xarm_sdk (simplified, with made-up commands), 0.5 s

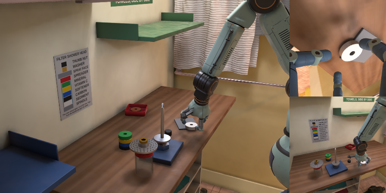R 367 49 44, 23 -34 -91, 53 -74 41, 64, tips 0 -20 135, 43 25 147, -43 25 147. Base. Camera 8 1182 599, 45 -83 -34, -88 -47 -1
arm.set_servo_cartesian([366.8, 48.6, 44.2, 155.8, 0.4, 35.4])
arm.set_gripper_position(384)
arm.move_thumb(0.0, -20.2, 134.7)
arm.move_index(43.3, 25.0, 146.5)
arm.move_middle(-43.3, 25.0, 146.5)
base.move(0.0, 0.0, 0.0)

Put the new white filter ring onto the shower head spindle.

arm.set_servo_cartesian([380.4, 30.7, 26.7, 155.8, 0.4, 35.4])
arm.set_gripper_position(386)
arm.move_thumb(0.0, -19.6, 134.6)
arm.move_index(43.8, 25.1, 146.5)
arm.move_middle(-43.4, 24.6, 146.5)
base.move(-0.2, -0.1, 0.0)
